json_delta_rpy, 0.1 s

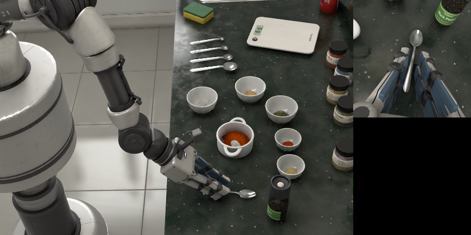R 89 -611 32, 32 -63 -71, -89 -45 0, 18. Camera -598 -992 1029, 59 41 -69, 52 -85 -6

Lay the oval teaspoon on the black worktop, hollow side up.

{"arm": {"grip": 0.22}}
